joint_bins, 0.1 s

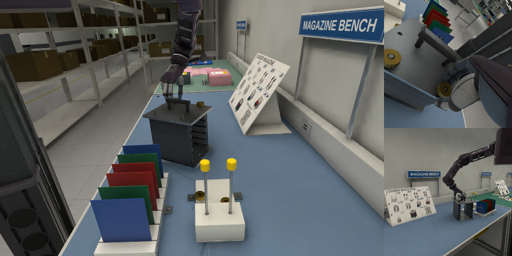R joints 75 -2 -127 63 -62 80 34, 381 1 183, 0 0 -100, -91 -41 0, 33, tips 12 16 105, 20 62 105, 6 61 106, -8 34 56, -18 33 50. Torso joints 928. Base. Camera 78 -677 415, 43 80 -43, 87 -49 -6

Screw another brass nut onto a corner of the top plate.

133 120 118 139 115 126 108 103 128 128 128 128 128 128 128 128 128 128 128 128 128 128 128 128 128 128 128
